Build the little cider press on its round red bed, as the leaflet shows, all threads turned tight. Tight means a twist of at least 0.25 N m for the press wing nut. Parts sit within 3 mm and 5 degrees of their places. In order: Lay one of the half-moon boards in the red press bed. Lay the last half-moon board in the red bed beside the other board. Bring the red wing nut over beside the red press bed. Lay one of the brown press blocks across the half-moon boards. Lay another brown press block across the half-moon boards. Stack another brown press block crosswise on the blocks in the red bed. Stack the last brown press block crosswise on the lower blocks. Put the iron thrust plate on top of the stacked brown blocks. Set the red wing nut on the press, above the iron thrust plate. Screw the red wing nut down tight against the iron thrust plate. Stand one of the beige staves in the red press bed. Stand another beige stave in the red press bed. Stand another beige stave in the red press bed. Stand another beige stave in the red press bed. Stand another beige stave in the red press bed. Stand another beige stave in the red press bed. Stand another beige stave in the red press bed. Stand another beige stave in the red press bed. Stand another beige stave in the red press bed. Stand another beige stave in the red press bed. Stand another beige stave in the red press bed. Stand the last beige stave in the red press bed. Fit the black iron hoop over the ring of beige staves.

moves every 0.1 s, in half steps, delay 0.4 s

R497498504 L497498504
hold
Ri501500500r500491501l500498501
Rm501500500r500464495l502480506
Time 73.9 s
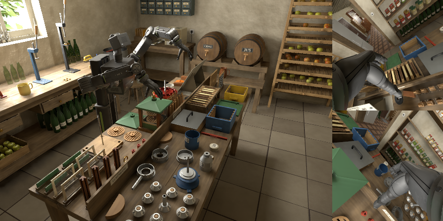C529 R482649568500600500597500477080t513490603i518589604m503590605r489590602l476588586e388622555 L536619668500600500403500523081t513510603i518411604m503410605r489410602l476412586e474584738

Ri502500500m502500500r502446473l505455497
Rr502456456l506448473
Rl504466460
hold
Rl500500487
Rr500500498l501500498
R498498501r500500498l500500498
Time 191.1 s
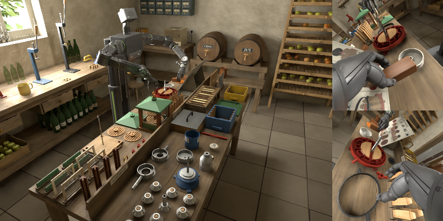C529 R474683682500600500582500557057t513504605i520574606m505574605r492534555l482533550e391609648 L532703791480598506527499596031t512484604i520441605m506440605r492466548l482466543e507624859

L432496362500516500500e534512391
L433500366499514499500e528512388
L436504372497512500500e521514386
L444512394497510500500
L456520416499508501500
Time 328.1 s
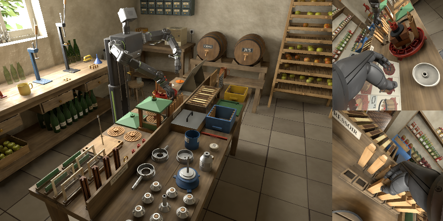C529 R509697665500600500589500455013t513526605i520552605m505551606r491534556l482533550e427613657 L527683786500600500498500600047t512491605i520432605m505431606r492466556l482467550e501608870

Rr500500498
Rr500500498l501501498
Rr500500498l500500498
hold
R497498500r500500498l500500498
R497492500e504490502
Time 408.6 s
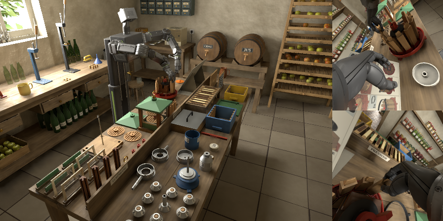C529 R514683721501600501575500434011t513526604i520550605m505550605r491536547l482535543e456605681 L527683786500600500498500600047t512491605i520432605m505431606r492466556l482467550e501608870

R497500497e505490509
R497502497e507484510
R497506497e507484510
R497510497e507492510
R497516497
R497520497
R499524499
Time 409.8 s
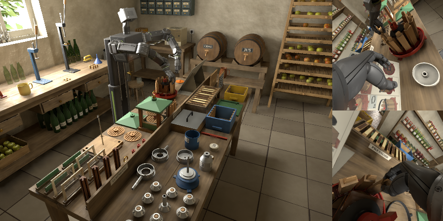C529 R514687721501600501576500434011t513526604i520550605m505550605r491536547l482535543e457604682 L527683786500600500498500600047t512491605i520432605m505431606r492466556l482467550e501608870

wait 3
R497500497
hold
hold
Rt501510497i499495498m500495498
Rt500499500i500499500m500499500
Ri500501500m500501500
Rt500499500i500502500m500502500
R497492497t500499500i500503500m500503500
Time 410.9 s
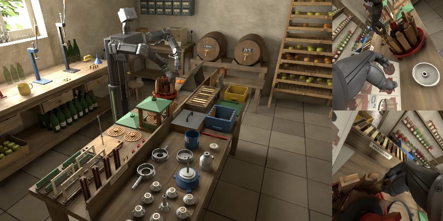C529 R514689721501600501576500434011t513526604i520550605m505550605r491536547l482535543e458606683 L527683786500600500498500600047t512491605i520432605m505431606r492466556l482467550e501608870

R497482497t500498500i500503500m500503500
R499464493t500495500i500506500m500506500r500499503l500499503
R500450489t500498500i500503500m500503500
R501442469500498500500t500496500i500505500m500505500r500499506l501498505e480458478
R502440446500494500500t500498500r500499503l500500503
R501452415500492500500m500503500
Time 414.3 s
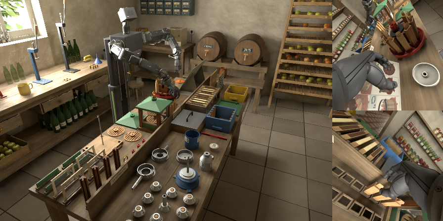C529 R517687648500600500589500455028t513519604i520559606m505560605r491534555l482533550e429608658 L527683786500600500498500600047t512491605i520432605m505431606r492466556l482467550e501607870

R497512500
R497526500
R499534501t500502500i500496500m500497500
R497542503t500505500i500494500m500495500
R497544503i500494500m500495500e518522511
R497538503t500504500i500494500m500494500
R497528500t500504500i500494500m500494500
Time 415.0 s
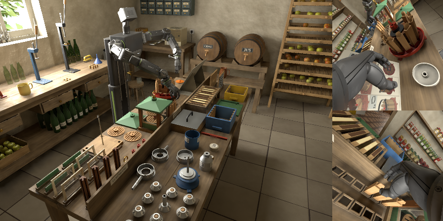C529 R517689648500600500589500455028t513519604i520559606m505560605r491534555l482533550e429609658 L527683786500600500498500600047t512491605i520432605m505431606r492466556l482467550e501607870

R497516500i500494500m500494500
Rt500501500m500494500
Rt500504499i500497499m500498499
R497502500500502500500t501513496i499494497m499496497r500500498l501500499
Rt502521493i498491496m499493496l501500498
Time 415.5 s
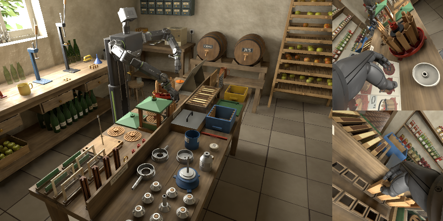C529 R517696648500600500589500455015t513524604i520551606m505552606r491534555l482533550e432613659 L527683786500600500498500600047t512491605i520432605m505431606r492466556l482467550e501607870

R497500500500500500500t502522492i498490496m499491496r500500498
Ri498489496m500491496r500500498l501500498
Rr500500498l501500498
Rr500500498
Rr500500498l500500498
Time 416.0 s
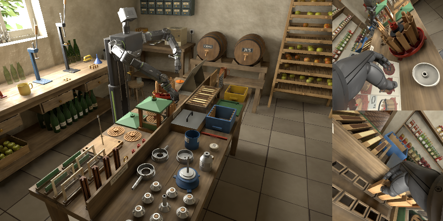C529 R517698648500600500589500454011t513525604i520549605m505549605r491534554l482533549e432614659 L527683786500600500498500600047t512491605i520432605m505431606r492466556l482467550e501607870

hold
Rr500500498l500500498
hold
R497492503t503520493r500501498l500501499
R497484503e492500497
R497468506500502500500e489494494
R495452515500506500500e483486491
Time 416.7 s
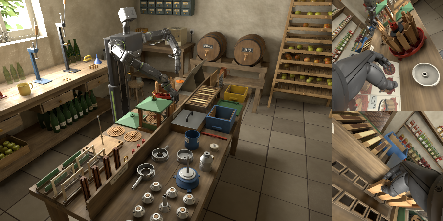C529 R517697648500600500589500455010t513526604i520549605m506549605r492534550l482533545e432614659 L527683786500600500498500600047t512491605i520432605m505431606r492466556l482467550e501607870

R490440536500514500500r500501499l500501499
R486432562500524500500
R482440590500534500500
R478450612500540500500
R476468631500544500500
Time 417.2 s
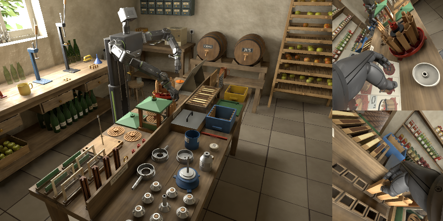C529 R517693649500600500588500453011t513526604i520549605m506549605r492535549l482534544e430613658 L527683786500600500498500600047t512491605i520432605m505431606r492466556l482467550e501607870

R474480640500546500500e554486529 Le502500496
R473490642500548500500e568486541
R473494645500548500500e585474557
R471496646500548500500e601462578
R471498646500548500500e608446597
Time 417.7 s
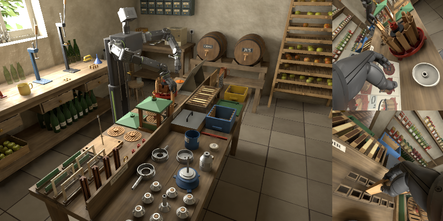C529 R514683668500600500575500434011t513526604i520549605m506549605r492535548l482535543e430608658 L527683786500600500498500600047t512491605i520432605m505431606r492466556l482467550e501607870

R470496642499546501500e608438615
R472498632499544501500e598442622
R476496607499536501500e577450611
R481496580499528501500e554462589
R487498548e532474558
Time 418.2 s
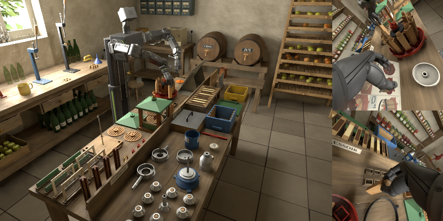C529 R509682696501600501551500414011t513526604i520549605m506549605r492535548l482535543e445603669 L527683786500600500498500600047t512491605i520432605m505431606r492466556l482467550e501607870

R491498522501510501500e517488533
R494498508
hold
hold
hold
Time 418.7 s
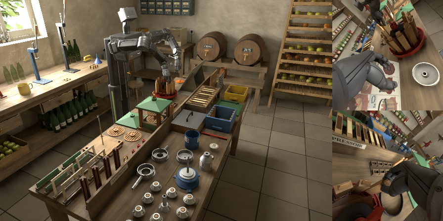C529 R506682713500600499532499405011t513526604i520549605m506549605r492535548l482535543e459594688 L527683786500600500498500600047t512491605i520432605m505431606r492466556l482467550e501608870

R497500500
R497502503e504492510
R496504504e505488514
R497504506501502499500e508486520
R497502506
R497502506503502500500
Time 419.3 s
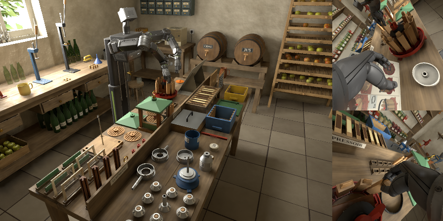C529 R505682714500600500531500405011t513526604i520549605m506549605r492535548l482535543e460593689 L527683786500600500498500600047t512491605i520432605m505431606r492466556l482467550e501608870

hold
hold
hold
hold
hold
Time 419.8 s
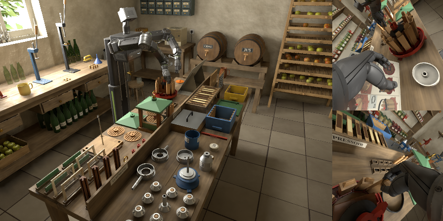C529 R505683715500600501530501405011t513526604i520549605m506549605r492535548l482535543e461591692 L527683786500600500498500600047t512491605i520432605m505431606r492466556l482467550e501608870

hold
R496498498
hold
R496498496
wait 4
R497500500
R497502500
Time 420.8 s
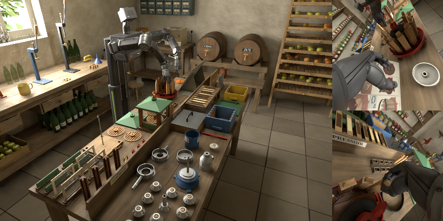C529 R505683715500600502530502405011t513526604i520549605m506549605r492535548l482535543e461591692 L527683786500600500498500600047t512491605i520432605m505431606r492466556l482467550e501608870

R499508501
R497514500
R497522500
R497526500
R499524499
R497520500
R497512500
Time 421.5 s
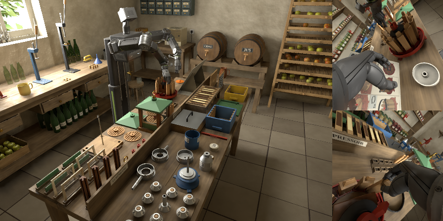C529 R505685715500600502530502405011t513526604i520549605m506549605r492535548l482535543e461592692 L527683786500600500498500600047t512491605i520432605m505431606r492466556l482467550e501608870

R497506500
hold
hold
hold
Rt502511497i499494498m499495498
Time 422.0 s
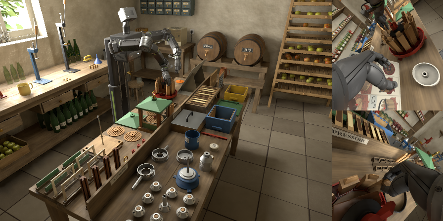C529 R505689715500600501530502405011t513526604i520549605m506549605r492535548l482535543e462595693 L527683786500600500498500600047t512491605i520432605m505431606r492466556l482467550e501608870

Rt500499500i500499500m500499500
Ri500501500m500501500
Rt500499500i500502500m500502500
R497492497t500499500i500503500m500503500
R497480497t500498500i500503500m500503500
R499458496499498499500t500495500i500507500m500507500r500499502l500500501e492468497
R498442491499496499500t500499500i500504500m500503500r500497503l500498505e486456494
R500432473500488500500t500496500i500506500m500506500r500499505
R502434452500480500500t500499500l500499502
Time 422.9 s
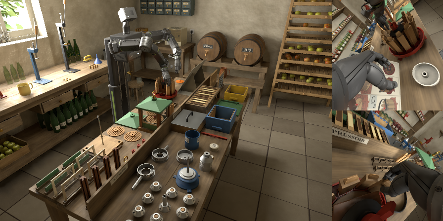C529 R505689715500600502530502405015t513523604i520551606m506552605r492535548l482535543e462595693 L527683786500600500498500600047t512491605i520432605m505431606r492466556l482467550e501608870

R505450417500472500500r500500502l501500501
R506468386500466500500r500500502l501500501
R509484364500460500500l501499502e419500400
R509492353500458500500r500500502l500500501e406532386
R508496349499458499500l500500501e396556384
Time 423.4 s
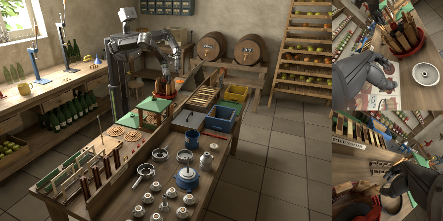C529 R506679712500600501535501406027t513519604i520559606m506559605r492534552l482533547e459587689 L527683786500600500498500600047t512491605i520432605m505431606r492466556l482467550e501608870

R508500346499458499500r500500501l500500501e393574392
R507508345497458497500e393582408
R507518345497460497500l500500501e403584427
R505532346497460497500e423572449
R506542350497460497500
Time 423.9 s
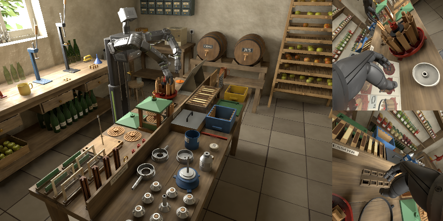C529 R508675688499600502557502418028t513519604i520560606m506560605r492533555l482533549e443588670 L527683786500600500498500600047t512491605i520432605m505431606r492466556l482467550e501608870

R506548356497460497500
R508548367497462497500e485550489
R507540390497468497500e494546497
R505530417497476497500
R502518449
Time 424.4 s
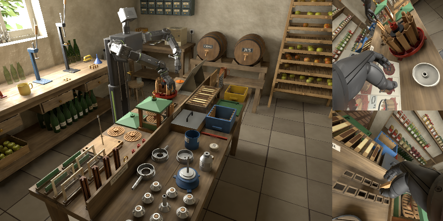C529 R510679659499600501578501437028t513519604i520560606m506560605r492534555l482533550e426602656 L527683786500600500498500600047t512491605i520432605m505431606r492466556l482467550e501608870

hold
hold
hold
hold
R499498501
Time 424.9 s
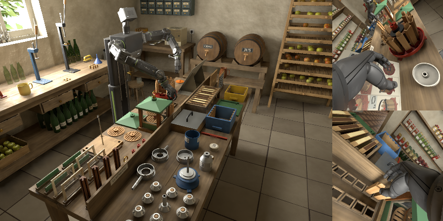C529 R512687638500600500589500454028t513519604i520560606m506560605r492534555l482533550e423609655 L527683786500600500498500600047t512491605i520432605m505431606r492466556l482467550e501608870

R499500501
R499504501
R499512501
R499524501
R499536501t500503500i500496500m499497500
R499542501t500505500i500493500m499494500
R497544503
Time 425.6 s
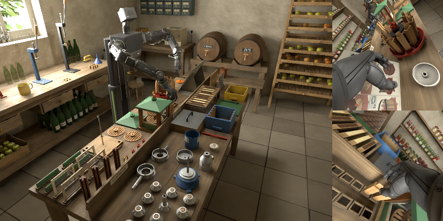C529 R512687637500600500589500455028t513519604i520560606m506560605r492534555l482533550e424610655 L527683786500600500498500600047t512491605i520432605m505431606r492466556l482467550e501608870

R499536501500500500500t500504500i499493500m500495500
R497528503t500504500i499493500m500495500
R499516501t500504500i500493500m500495500
Rt500499500i500498499m500494500
Rt500502500i500497499m500499500
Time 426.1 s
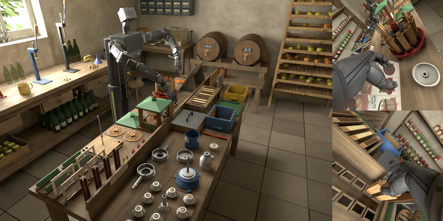C529 R512695637500600500589500455018t513523604i520553606m505555605r492534555l482533550e425614656 L527683786500600500498500600047t512491605i520432605m505431606r492466556l482467550e501608870

Rt501510497i499493498m500497498l500500499
Rt502520494i498490497m500495497r500500498l501500498
Rt502524491i497488495m500491495
Ri497488495r500500497l501500498
Ri497487495m499490496l501500498
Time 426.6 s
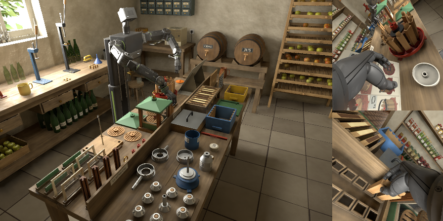C529 R512697637500600500589500455013t513523605i520549606m505550606r492534555l482533550e427616657 L527683786500600500498500600047t512491605i520432605m505431606r492466556l482467550e501608870

Rt503522492i498487495m499491496r500500498
Rr500500498l500500498
hold
Rr500500498l500500498
hold
Rr500500498l500501498
hold
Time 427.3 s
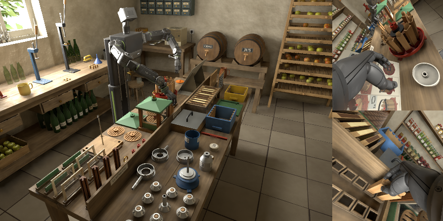C529 R512698637500600500589500455010t512526604i520548606m505550605r492533552l483533546e427616657 L527683786500600500498500600047t512491605i520432605m505431606r492466556l482467550e501608870

R497498503
Rr499501499l500501499
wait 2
R497492503
R497484503t504522491r500501499l500501500
R495470507500502500500
R492462518500508500500
R487460542501520501500
R482462569501532501500e489472494
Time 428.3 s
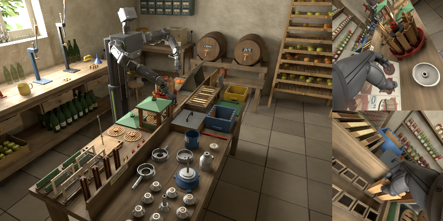C529 R512697637500600500589500455010t512526605i521548606m506550605r491534548l482534543e426616657 L527683786500600500498500600047t512491605i520432605m505431606r492466556l482467550e501608870

R475470597500546500500e499480499
R470474618499558499500e513486505
R468478630499564499500e528494512
R467480636499568499500e547498522
R467482639500568500500e569492534
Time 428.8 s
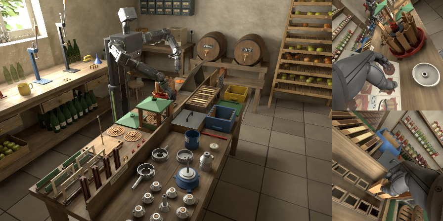C529 R511692642499600500585501448010t513526604i521548606m506549605r491535547l482535543e424612655 L527683786500600500498500600047t512491605i520432605m505431606r492466556l482467550e501608870

R466482640500568500500e587476548 Le501508499
R464482641500568500500e606448568
R463482643500568500500e625422597
R463484640500570503500e628406621
R460482634498570504500e620406640
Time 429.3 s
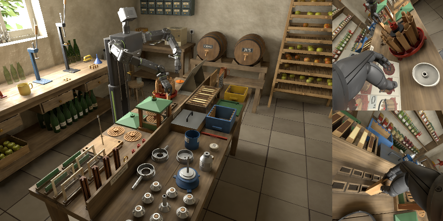C529 R505688666500600500557500418010t513526604i521548606m506549605r491535547l482535543e429610658 L527683786500600500498500600047t512491605i520432605m505431606r492466556l482467550e501607870

R461482629497570503500e602424640
R464482623499564501500e582440636
R469486602499554501500e559462611
R477490578501540501500e540476585
R484494547501526501500
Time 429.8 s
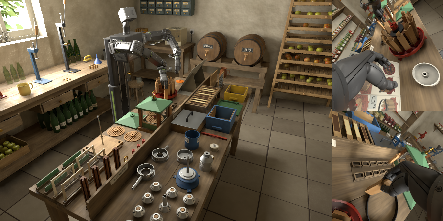C529 R499685693501600501516501401010t513526604i521548606m506549605r491535547l482535543e450597675 L527683786500600501498499600047t512491605i520432605m505431606r492466556l482467550e501608870

hold
hold
hold
hold
R497500503
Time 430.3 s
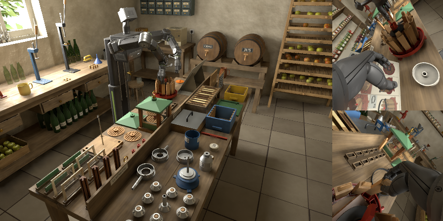C529 R494682712501600499482500402010t513526604i521548606m506549605r491535547l482535543e461588694 L527683786500600500498500600047t512491605i520432605m505431606r492466556l482467550e501608870

R497500503500502500500e505496514
R497502506499502499500e506494519
R497504506497504497500
R498504507497504497500
R497504506497504497500
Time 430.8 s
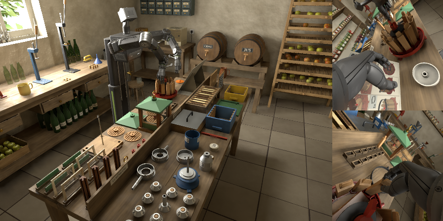C529 R494682714500600500480500402010t513526604i521548606m506549605r491535547l482535543e462588696 L527683786500600500498500600047t512491605i520432605m505431606r492466556l482467550e501608870

hold
hold
hold
hold
hold
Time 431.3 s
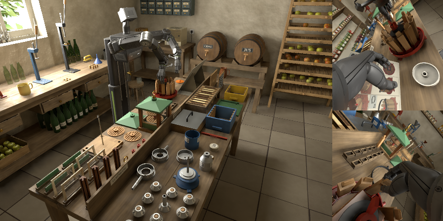C529 R494683715502600498477499403010t513526604i521548606m506549605r491535547l482535543e463587699 L527683786500600500498500600047t512491605i520432605m505431606r492466556l482467550e501608870

hold
R497498497
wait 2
R499500499
hold
R499504499
R499506499
R499512499
R497516500e504522496
R497522500e505528493
R497524500
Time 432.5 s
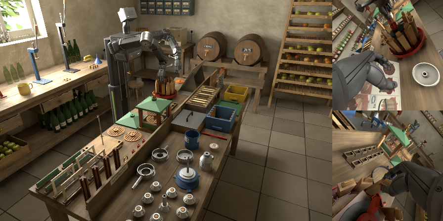C529 R494683715502600498477499403010t513526604i521548606m506549605r491535547l482535543e463588699 L527683786500600500498500600047t512491605i520432605m505431606r492466556l482467550e501608870

R497522497t504522492i497486495r500501500
R496516498
R497510500e502516496
R497504500
hold
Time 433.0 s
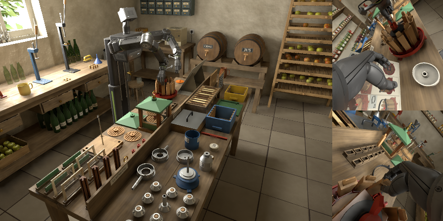C529 R494687715502600498477499403010t513526604i521548606m506549605r491535547l482535543e464591698 L527683786500600500498500600047t512491605i520432605m505431606r492466556l482467550e501608870

hold
hold
Rt502512497i497493497m499496498
Rt501500500i500499500m500499500
Rt500499500i500501500m500501500
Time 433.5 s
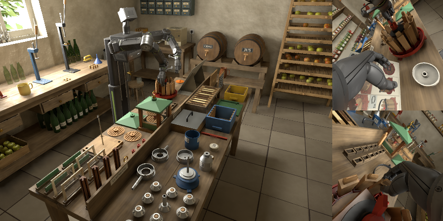C529 R494689715502600498477498403010t514525604i522548606m506549605r492536547l482535543e464594698 L527683786500600500498500600047t512491605i520432605m505431606r492466556l482467550e501608870

Rt500499500i501502500m500502500
R496492498t500499500i500502500m500503500
R497482497t500498500i500503500m500503500
R499464493500498500500t500494500i499510499m500507500r500500501l500498502e494464505
R506450486501494501500t499499500i499505499m500502500r500498505l500499502e490446509
